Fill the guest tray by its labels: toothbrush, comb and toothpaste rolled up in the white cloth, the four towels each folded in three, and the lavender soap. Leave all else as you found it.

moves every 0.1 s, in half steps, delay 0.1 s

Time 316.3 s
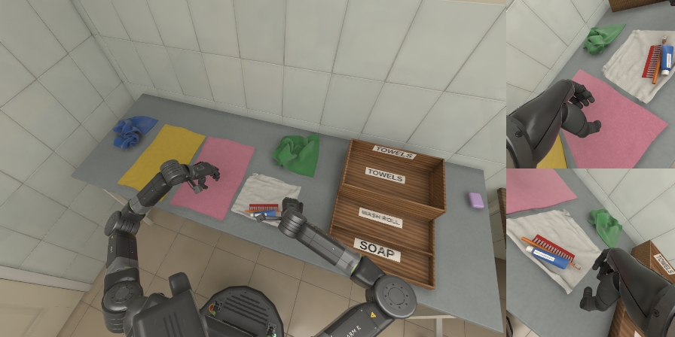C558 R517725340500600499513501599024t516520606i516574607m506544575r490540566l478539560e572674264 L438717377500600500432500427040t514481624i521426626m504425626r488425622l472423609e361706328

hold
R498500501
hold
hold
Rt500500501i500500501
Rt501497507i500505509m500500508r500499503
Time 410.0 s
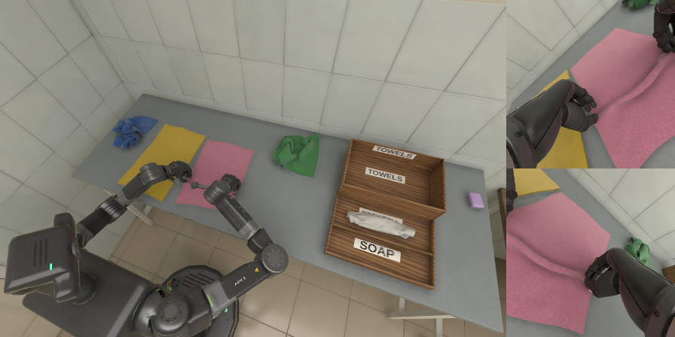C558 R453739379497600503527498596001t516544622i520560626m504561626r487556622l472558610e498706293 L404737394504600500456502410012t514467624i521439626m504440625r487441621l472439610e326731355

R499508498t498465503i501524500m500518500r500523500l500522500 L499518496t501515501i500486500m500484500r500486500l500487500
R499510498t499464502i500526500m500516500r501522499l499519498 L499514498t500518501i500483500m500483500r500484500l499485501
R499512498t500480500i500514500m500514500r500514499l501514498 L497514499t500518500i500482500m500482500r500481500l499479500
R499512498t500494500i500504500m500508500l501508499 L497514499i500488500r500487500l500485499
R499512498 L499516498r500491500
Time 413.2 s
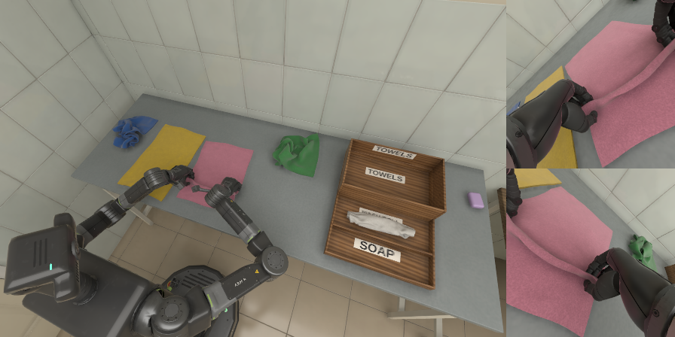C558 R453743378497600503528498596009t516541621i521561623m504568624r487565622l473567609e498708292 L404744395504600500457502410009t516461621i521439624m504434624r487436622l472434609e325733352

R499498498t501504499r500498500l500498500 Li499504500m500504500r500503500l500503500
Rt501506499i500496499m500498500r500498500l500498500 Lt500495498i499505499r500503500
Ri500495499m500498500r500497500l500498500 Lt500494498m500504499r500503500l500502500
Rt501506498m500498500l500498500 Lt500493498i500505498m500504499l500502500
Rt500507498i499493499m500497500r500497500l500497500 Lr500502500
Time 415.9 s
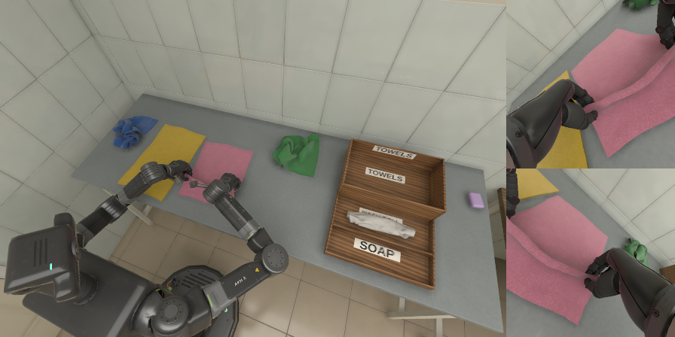C558 R453734379497600503528498596003t516542622i521560625m504561624r487556621l472559609e498704294 L405734396504600500457502410002t516460623i521442626m504443625r487448622l472446609e328729356

R501460504 L500460506
R501460504 L500460506
R501460504 L500458508
R501460504 L502460506
R502460506502500499500 L502462506502500499500
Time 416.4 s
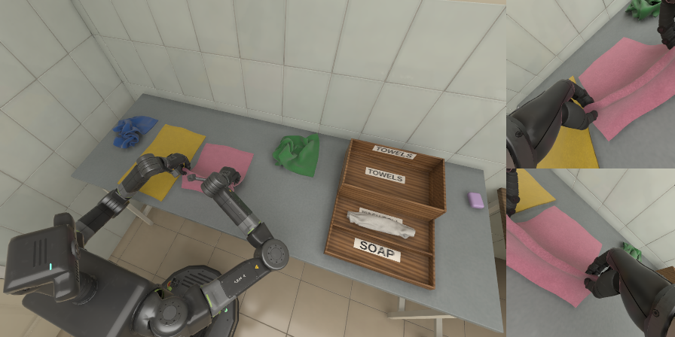C558 R454724380497600503528498596003t516542622i521560625m504561624r487556621l472559609e498699297 L405724398504600500457502410002t516460623i520442626m505443625r487449622l472447609e332724360

R503458510506500498500 L504458511506500498500
R504456513507500496500 L505458515508500498500
R505458515507500496500 L505456517509500495500
R505458515510500497500 L505458515509500495500
R505456515510500497500 L505456515510500497500
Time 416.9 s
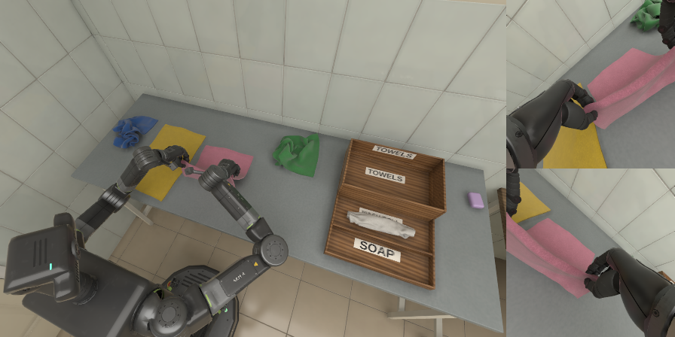C558 R456713384499600508528493596003t516543622i521560625m504561624r487556621l472559609e498693300 L407712403507600506457508410002t516460623i520442626m505443625r487449622l472447609e335717364

R505456515510500497500 L505456515510500497500
R505456515510500497500 L505458517509500495500
R504462513509500495500e500478506 L505462515509500495500
R502476508 L502476508
hold
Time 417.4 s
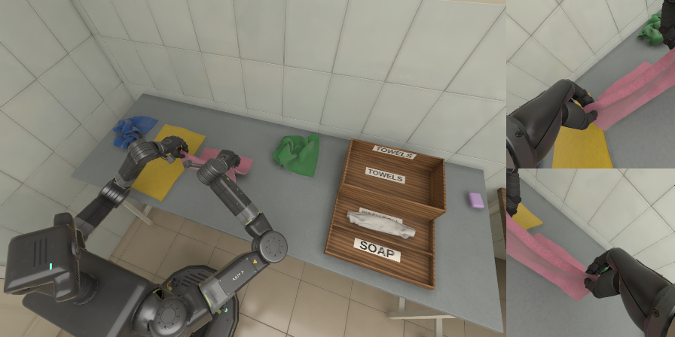C558 R457703388502599516527484595003t516543622i521560625m504561624r487556621l472559609e497689301 L408703407509599513457516411002t516459623i520442626m505443625r487449622l472447609e337713366

R499496498
hold
hold
hold
R497498499
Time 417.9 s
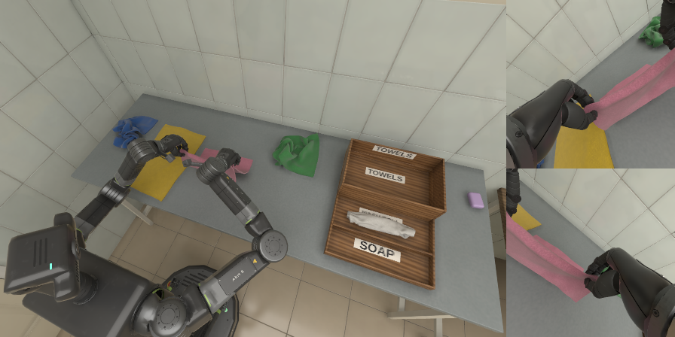C558 R458702389503599516527484595003t516543622i521560625m504561624r487556621l472559609e497689301 L409702407510599514457517411002t516459623i520442626m505443625r487449622l472447609e337712367

hold
hold
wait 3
R502480506502500499500 L504480505502500499500
R509462514 L509462514
R512454517504500499500 L512454517504500499500
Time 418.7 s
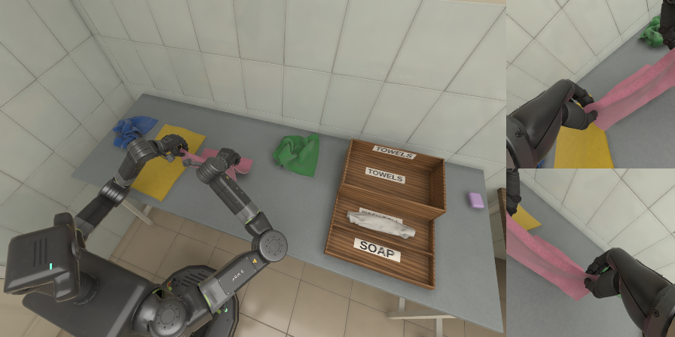C558 R458701389503599517527483595003t516543622i521560625m504561624r487556621l472559609e497688302 L409701408510599514457517411002t516459623i520442626m505443625r487449622l472447609e338711367

R510456518504500499500 L510456520504500499500
R510456518504500499500 L510456518506500498500
R510454518504500499500 L510454518
R510454518506500498500 L510454518503500497500
R510454518 L510456518503500497500e509462510
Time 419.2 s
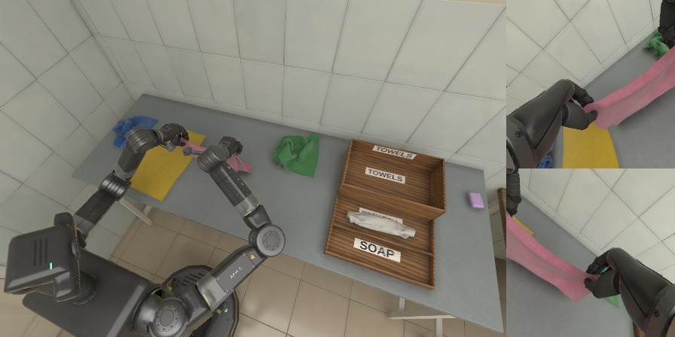C558 R461689395503598519527481594003t516543622i521560625m504561624r487556621l472559609e495682305 L412690414510598517457520412002t516459623i520442626m505443625r487449622l472447609e343702370

R510456518504500499500 L510456518506500498500e502456512
R512454517504500499500 L510454518e498450513
R514452510503500497500 L514452510504500499500e507450508
R518446505503500497500 L520446502e512450505
R521444500504500499500 L523444499503500497500e512442505
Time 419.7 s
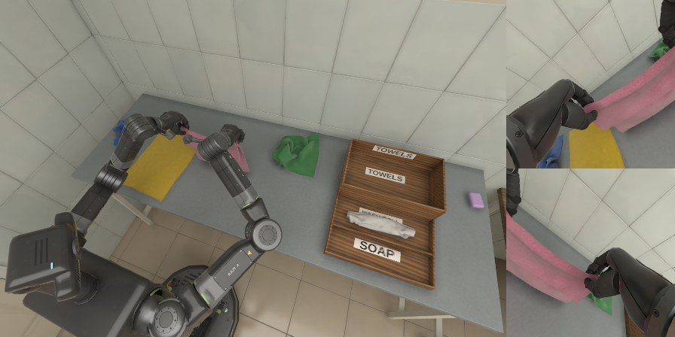C558 R465676400505597523526477594002t516543622i521560625m504561624r487556621l472559609e493674308 L416677419512597520457523413002t516459623i520442626m505443625r487449622l472447609e345687373

R523446499504500499500 L523446499e508438504
R523446501 L520444502504500499500e509438501
R521446502502502499500 L520444502e518446497
R521444502504500499500 L520446502504500499500
R519444500504500499500 L521446500
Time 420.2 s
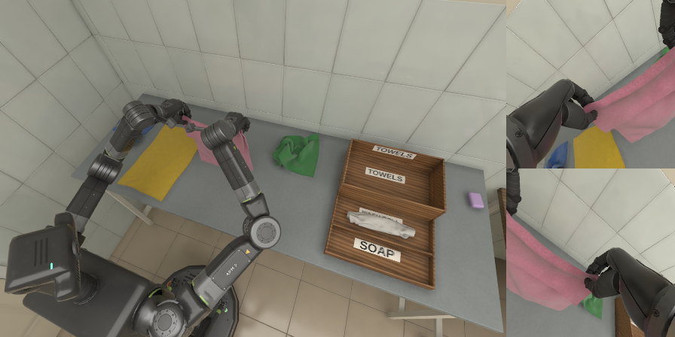C558 R471662401506597525527475593002t516543622i521560625m504561624r487556621l472559609e492667309 L423662420512597522458525413002t516459623i520442626m505443625r487449622l472447609e349672372

R521444500 L521444500503500497500
R521444500502500499500 L521444500
R521446502504500499500 L520446502
R518450503 L519450500504500499500
R511466501 L512466498
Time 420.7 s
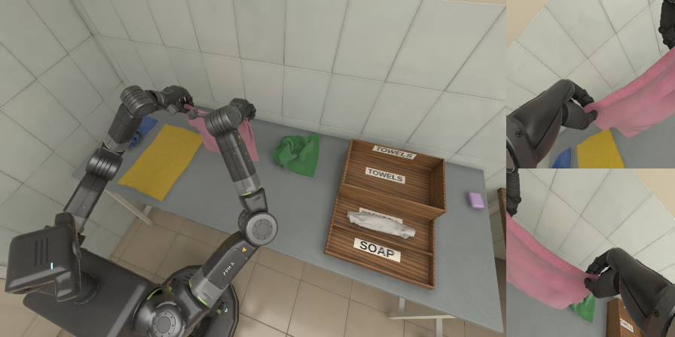C558 R477650402506596527526473593002t516543622i521560625m504561624r487556621l472559609e489660309 L428650420513596524458527413002t516459623i520442626m505443625r487449622l472447609e356662369

R501486497501500497500
hold
hold
hold
hold
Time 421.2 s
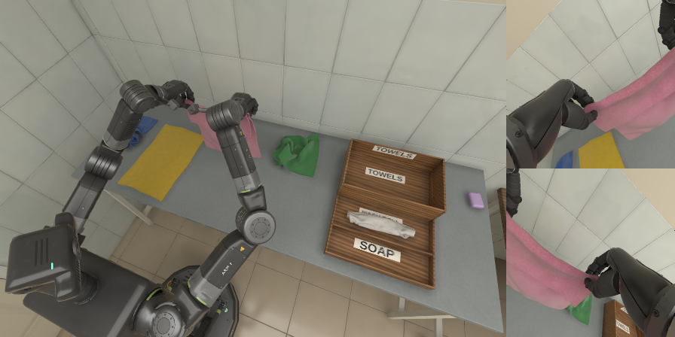C558 R479646402507596528526472592002t516543622i521560625m504561624r487556621l472559609e488658309 L430646421514596525458529414002t516459623i520442626m505443625r487449622l472447609e358659368

hold
L496496499
hold
hold
hold
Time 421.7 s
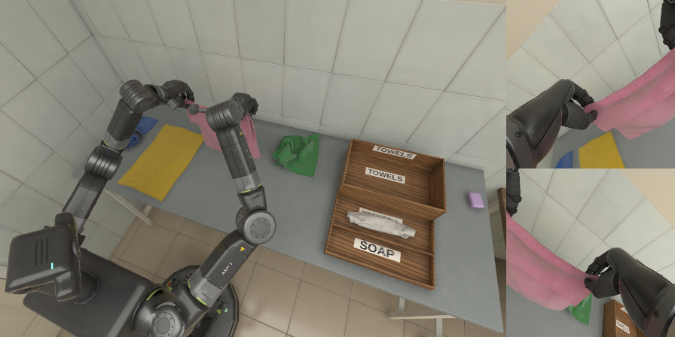C558 R479646402507596528526472592002t516543622i521560625m504561624r487556621l472559609e488658309 L430646421514596525458529414002t516459623i520442626m505443625r487449622l472447609e358659368

hold
L497498497
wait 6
B500499500
B501495500
B502489500
L501498497 B503484500
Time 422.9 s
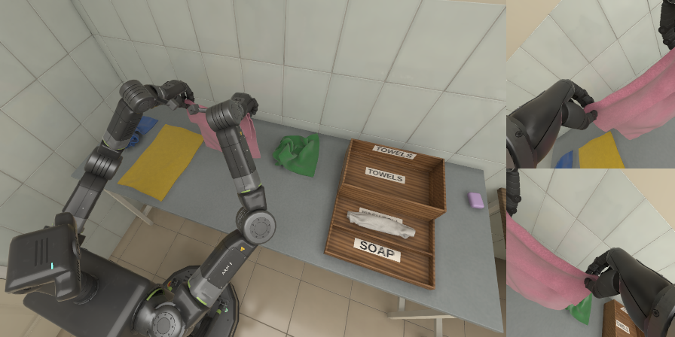C558 R479646402507596528526472592002t516543622i521560625m504561624r487556621l472559609e489658309 L430646421514596525458529414002t516459623i520442626m505443625r487449622l472447609e358659368

B503478501
B504473501
B505468501
B506463500
B507459501
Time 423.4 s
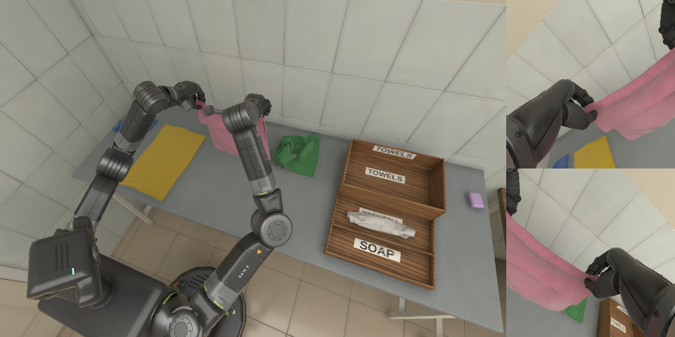C558 R491646399507596528526472592002t516543622i521560625m504561624r487556621l472559609e502658307 L442646418514596525458529414002t516459623i520442626m505443625r487449622l472447609e371659365

B508454501
B508450501
B509446501
B510443501
B510441501
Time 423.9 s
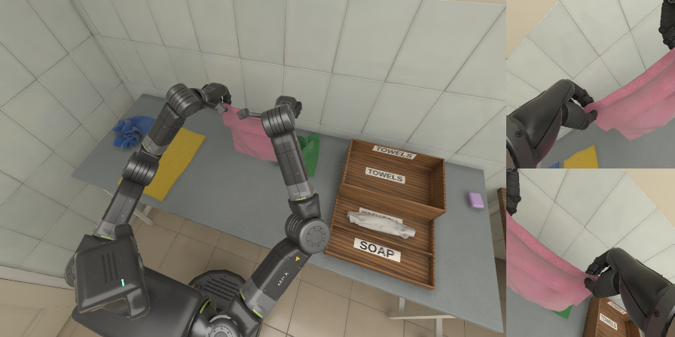C558 R519646394507596528525472592002t516543622i521560625m504561624r487556621l472559609e533658301 L470646412514596525459529414002t516459623i520442626m505443625r487449622l472447609e402659358

B510439501
B510437501
B511435502
B511434502
B511432501
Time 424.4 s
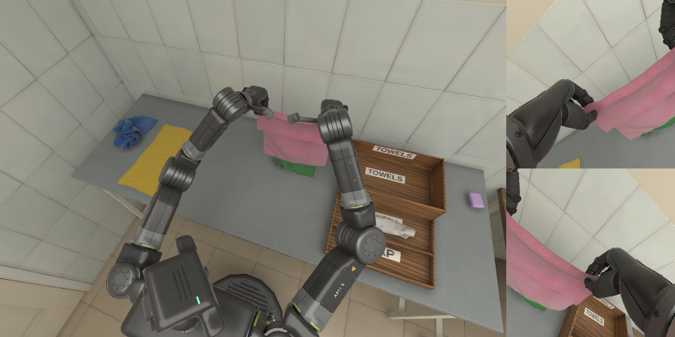C558 R549646388507596528525472593002t516543622i521560625m504561624r487556621l472559609e560658295 L500646406513596525459529413002t516459623i520442626m505443625r487449622l472447609e429659352

B511433501
B511434501
R496496499500500500500 B511435501
B511436502
B511438502
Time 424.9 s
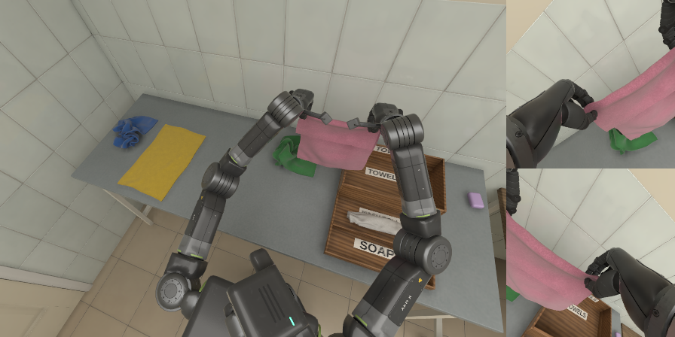C558 R589646380506596528525472593002t516543622i521560625m504561624r487556621l472559609e603658287 L539646398513596525459529413002t516459623i520442626m505443625r487449622l472447609e471659344

B510440501
B509442501
B509446501
B509450501
B508453501
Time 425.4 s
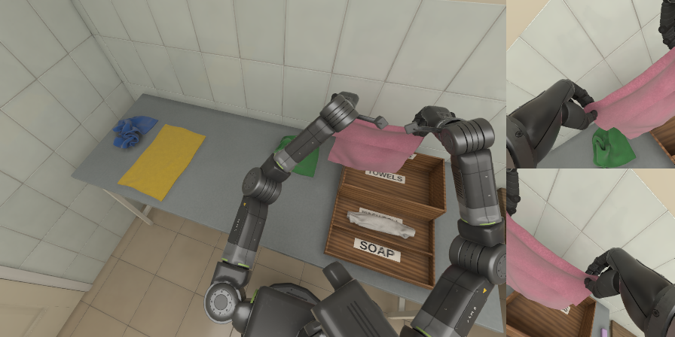C558 R620646374506596528524472593002t516543622i521560625m504561624r487556621l472559609e633657282 L570646392513596526460529413002t516459623i520442626m505443625r487449622l472447609e501659338

B507457501
B506461501
B505467500
B505472500
B504477501
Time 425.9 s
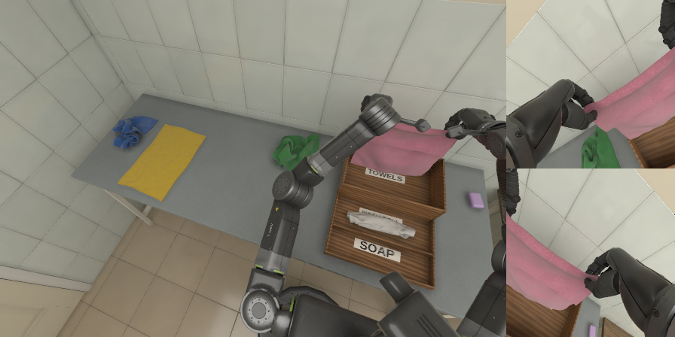C558 R639646371506596528524472593002t516543622i521560625m504561624r487556621l472559609e650657279 L590646388513596525460529413002t516459623i520442626m505443625r487449622l472447609e518659334

B503482501
B502487500
B501493500
hold
hold
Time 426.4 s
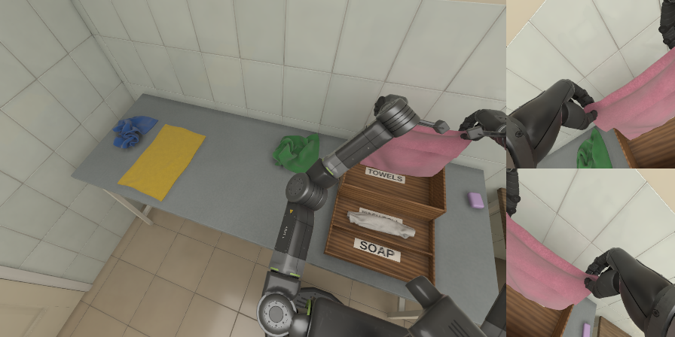C558 R647646370506596528524472593002t516543622i521560625m504561624r487556621l472559609e659657277 L598646387513596525460529413002t516459623i520442626m505443625r487449622l472447609e526659333

hold
hold
hold
hold
hold
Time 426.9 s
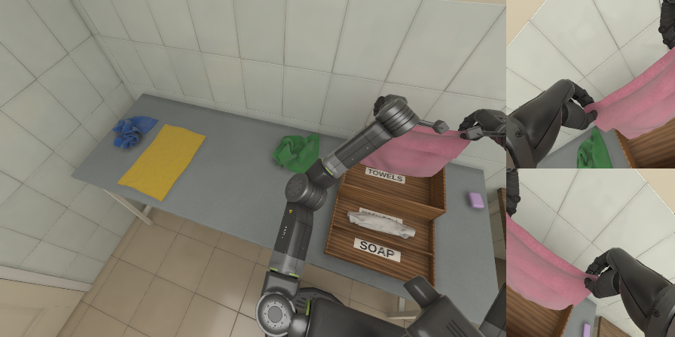C558 R647646370506596528524472593002t516543622i521560625m504561624r487556621l472559609e659658277 L598646387513596525460529413002t516459623i520442626m505443625r487449622l472447609e527659332

hold
hold
hold
hold
hold
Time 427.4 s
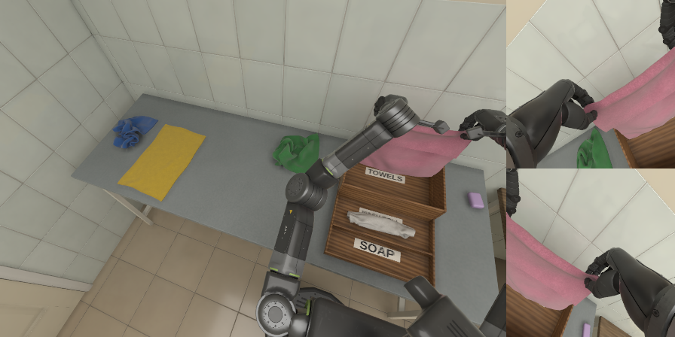C558 R647646370506596528524472593002t516543622i521560625m504561624r487556621l472559609e659658277 L598646387513596525460529413002t516459623i520442626m505443625r487449622l472447609e527659332

hold
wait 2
R496514489 L499514490
R498530480498502501500 L498530482498502501500
R501540477496502501500 L500540479496502501500
R499538477 L500538479
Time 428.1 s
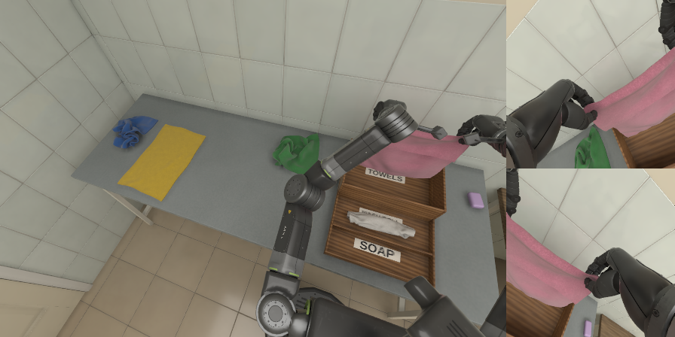C558 R647650367506596527525472593002t516543622i521560625m504561624r487556621l472559609e661660276 L598650385513596525459528413002t516459623i520442626m505443625r487449622l472447609e526662333

R497536478496500501500 L498538480496500501500
R497536476 L498536480496502501500e483522507
R497536476496502501500 L500536479496502501500e477514507
R499538475 L498538480e483516507
R499538477 L498536480496502501500e481516506
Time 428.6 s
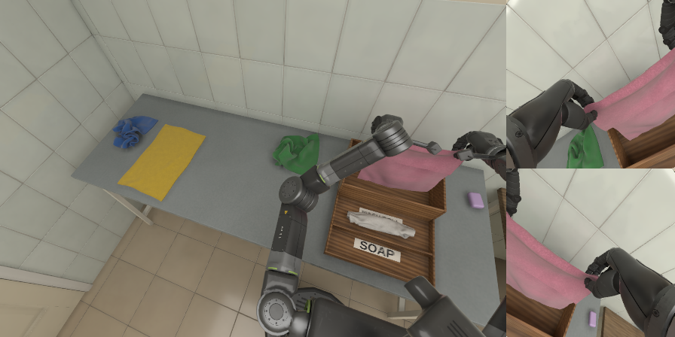C558 R647662361505597524526475593002t516543622i521560625m504561624r487556621l472559609e668669271 L598662379512597522459525412002t516459623i520442626m505443625r487449622l472447609e521670336

R498536480496500501500 L500536479e481512506
R498528488 L498528488e487510504
R496522495 L498524494e492512502
R497518499 L496518501
R498518501 L496518501
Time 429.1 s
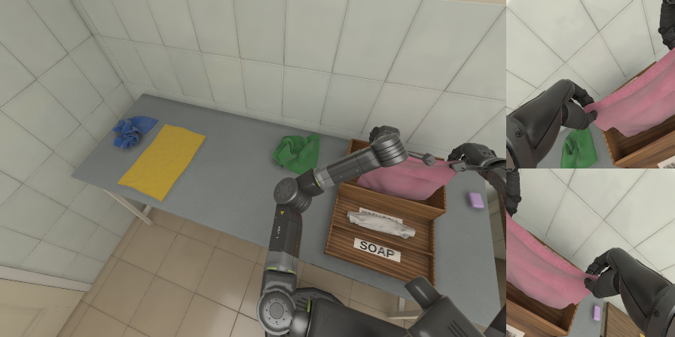C558 R647670358505597523526477594002t516543622i521560625m504561624r487556621l472559609e670674268 L599670377512597520458524413002t516459623i520442626m505443625r487449622l472447609e518674337

R498518501 L498518501
R498518501 L498518501
R500512506502500499500 L499514504
R502508512504500499500 L501508510504500499500
R502506514505500496500 L504506513
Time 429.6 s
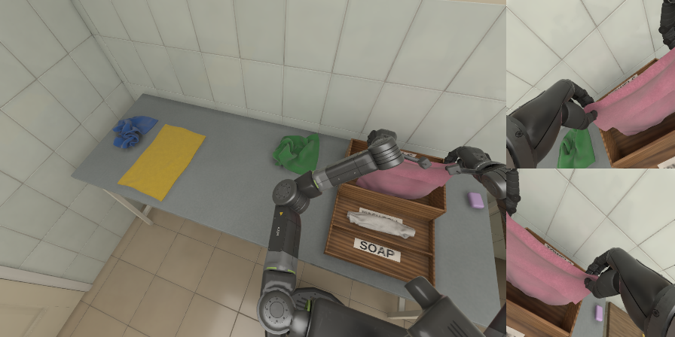C558 R648675360505597524526476593002t516543622i521560625m504561624r487556621l472559609e671677267 L599675378512597521458524413002t516459623i520442626m505443625r487449622l472447609e517677337

R502506514505500496500 L503506516504500499500
R504504513506500498500 L505504515505500496500
R504504513 L502504514505500496500
R504504513504500499500 L502504514506500498500
R503506516505500496500 L502506514506500498500
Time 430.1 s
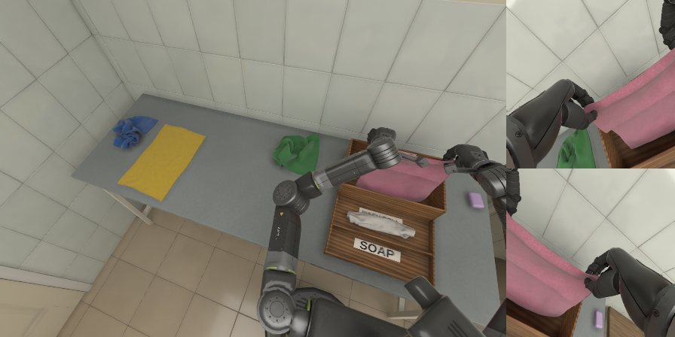C558 R650677364506596527526472592002t516543622i521560625m504561624r487556621l472559609e670679268 L601676383513596525458528414002t516459623i520442626m505443625r487449622l472447609e517678337

R503508516507500496500 L505508515505500496500
R503510518508500498500 L505512517507500496500
R506512519508500498500 L506512519508500498500
R506512519508500498500 L506512519508500498500
R505510517508500498500 L505512517510500497500
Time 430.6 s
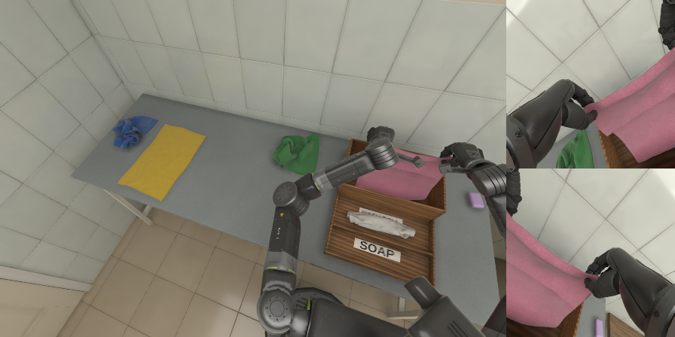C558 R651680369509594533525466591002t516543622i521560625m504561624r487556621l472559609e670682268 L603679388515594530459534415002t516459623i520442626m505443625r487449622l472447609e517681337

R505510517507500496500 L503512518509500495500
R505512517507500496500 L503512518507500496500
R503514516508500498500 L503514516506500498500
R502514514508502498500 L504514513506500498500
R504514513506502498500e500506500 L504514511505500496500
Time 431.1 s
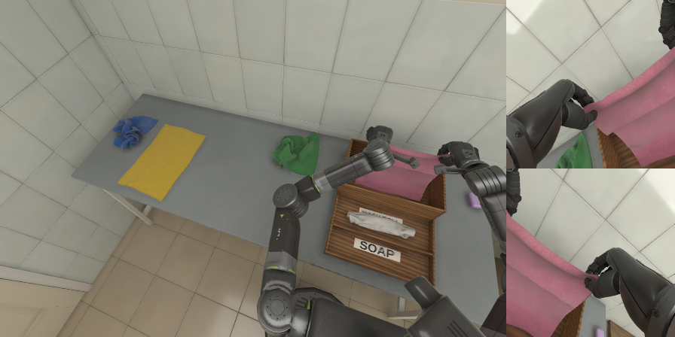C558 R654684375511591539524459588002t516543622i521560625m504561624r487556621l472559609e669686269 L605684393518591536460541418002t516459623i520442626m505443625r487449622l472447609e517685337

R504514513506500498500 L502514514505500496500
R504514513506500498500 L502516514506500498500
R502514512505500496500 L502514514508500498500
R502512512505500496500 L502512512
R500508508 L500508508504500499500
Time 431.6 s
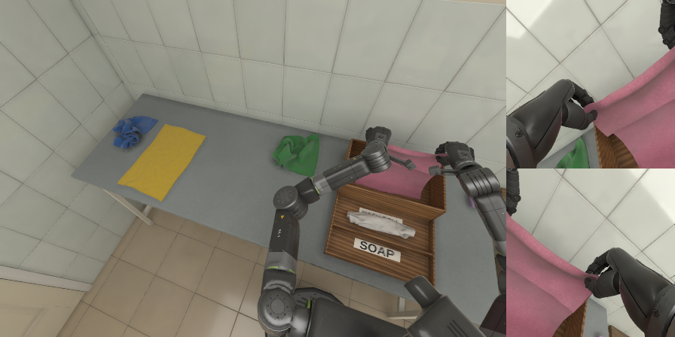C558 R655688378513589543524455586002t516543622i521560625m504561624r487556621l472559609e669687269 L606688397520589541460545420002t516459623i520441626m505443625r487449622l472447609e517688336

R499502503502500499500
hold
hold
hold
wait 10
R499506504502500499500 L500506506501500497500
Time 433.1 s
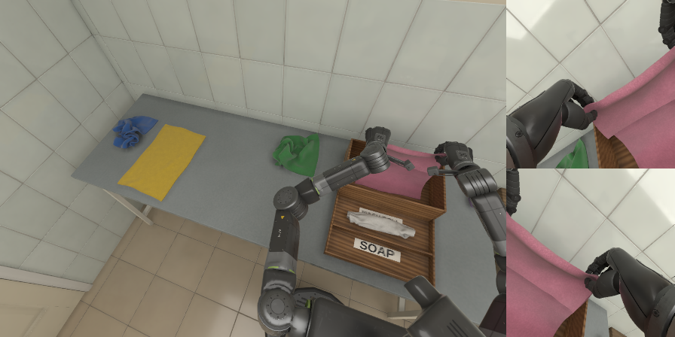C558 R655689379513589544523454586002t516543622i521560625m504561624r487556621l472559609e669689269 L607689398520589542460546421002t516459623i520441626m505443625r487449622l472447609e517688336

R504514511506500498500 L502514514505500496500
R505520517506500498500 L505520515506500498500
R503518518508500498500 L505520515508500498500
R503520516507500496500 L505520515508500498500
R505520515507500496500 L503520516508500498500
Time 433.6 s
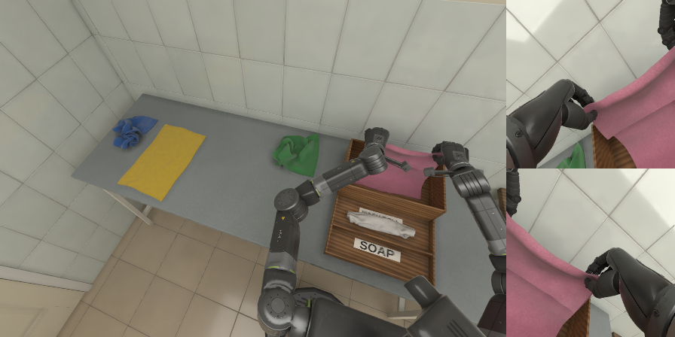C558 R657693383515586548523450583002t516543622i521560625m504561624r487556621l472559609e668691269 L608694402521586546461550423002t516459623i520441626m505443625r487449622l472447609e518691336

R505518515506500498500 L503518516505500496500e501506497
R505518515506500498500 L503520516505500496500
R505516517508500498500 L503518518508500498500
R503520516508500498500 L505520515508500498500
R503522510509500495500 L502520512509500495500
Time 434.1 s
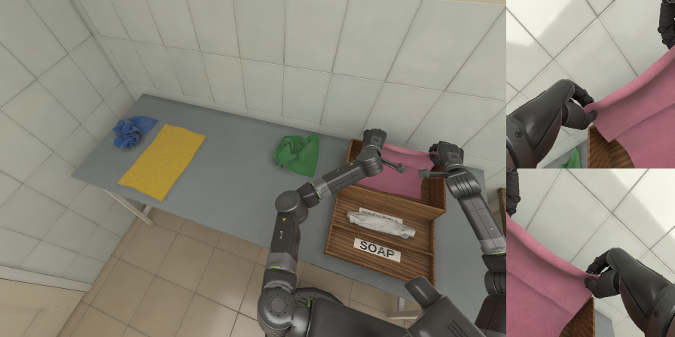C558 R659699388516583553522445580002t516543622i521560625m504561624r487556621l472559609e666695270 L610699407523583550462555426002t516458623i520441626m505443625r487449622l472447609e518694335

R502524506511500495500 L500524506509500495500
R501526504511500496500 L499528503510500497500
R499526503510500497500 L501528502511500496500
R499528503509500495500 L499528504511500495500
R499528503509500495500 L499526504511500495500
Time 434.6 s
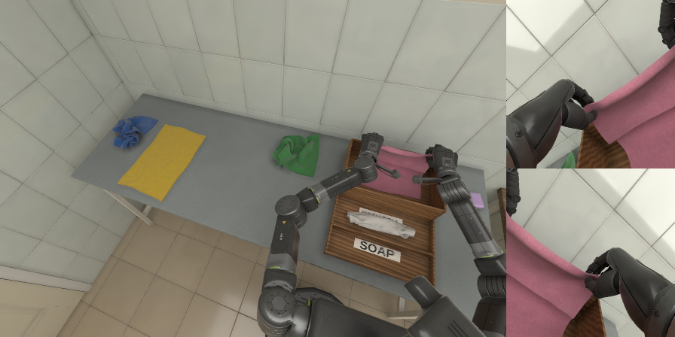C558 R660706391519578560519437575002t516544622i521560625m504561624r487556621l472559609e665702268 L611706409526578557464563431001t516458622i520441626m505443625r487449622l472447609e518700333

R497524499508500498500 L497524499
R496520493 L495522491
R495520489 L493518490
R495518489e502508493 L493520490
R495520489 L495520489
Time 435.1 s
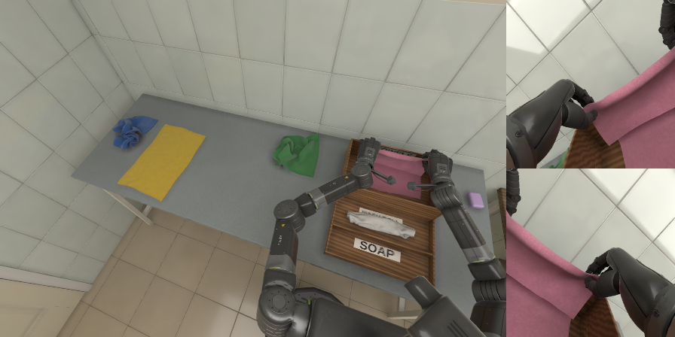C558 R659714390520575563519434573002t516544621i521560625m504561624r487556621l472559609e664708265 L610714408527575560465566433001t516458622i520441626m505443625r487449622l472447609e516707332

R495518491 L495518491e496508499
R496512493 L496512493e496502501
hold
hold
hold
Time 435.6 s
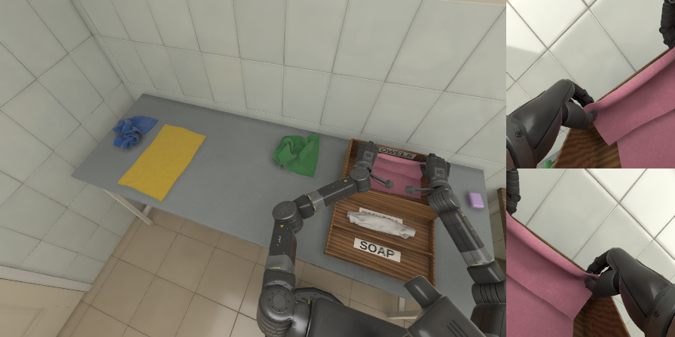C558 R659717388520575563519434573002t516544621i521560625m504561624r487556621l472559609e665710264 L610717407527575560465566433001t516458622i520441626m505443625r487449622l472447609e515708331

hold
hold
hold
hold
hold
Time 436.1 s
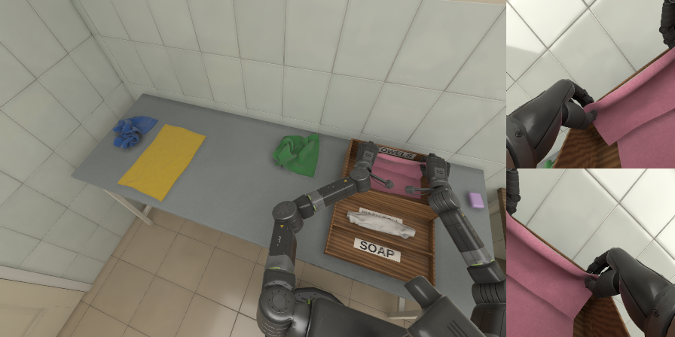C558 R659717388520575563519434573002t516544621i521560625m504561624r487556621l472559609e665710264 L610717407527575560465566433001t516458622i520441626m505443625r487449622l472447609e515708331

hold
R500496506 L502496506
R503494516 L505496515
R506494519 L506494519
R508496519 L503494518
R505494517 L503494518
R503494516 L503496516
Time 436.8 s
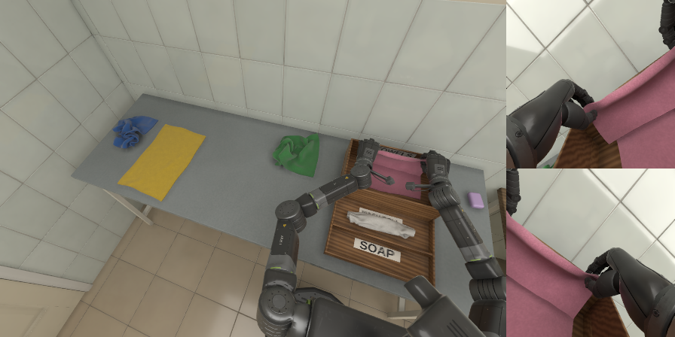C558 R661716393520575563518434573002t516544621i521560625m504561624r487556621l472559609e662708268 L612716411527575560465566433001t516458622i520441626m505443625r487449622l472447609e519705331

R502502508 L502502508
R498508501 L499508503
R497512499 L497512499
R497512497 L496512495
R495508489498500501500 L495506489
